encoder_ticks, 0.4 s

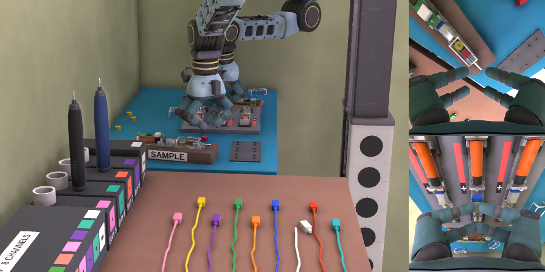R joints -6 6 -46 102 -9 -102 46, 272 -66 43, 0 -20 -98, 100 -2 0, 6, tips 19 -10 108, 19 12 109, -19 6 108, -19 -6 108. L joints 68 70 -119 121 -128 54 -75, 291 279 74, 0 0 -100, -77 -64 0, 22, tips 19 19 109, 19 -19 109, -19 -19 109, -19 19 109. Torso joints 905. Base. Camera 160 1763 526, 9 -95 -30, -100 -9 0
1978,2111,1527,3203,1949,892,2572,6,19,-10,108,19,12,109,-19,6,108,-19,-6,108,2818,2840,695,3420,593,2665,1199,22,19,19,109,19,-19,109,-19,-19,109,-19,19,109,905,0,0,2048

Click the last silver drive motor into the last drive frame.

1978,2110,1529,3199,1953,899,2571,0,19,-8,107,19,7,106,-19,2,105,-19,-2,105,2818,2840,695,3420,593,2665,1199,22,19,20,109,19,-19,109,-19,-19,109,-19,18,109,905,0,0,2048
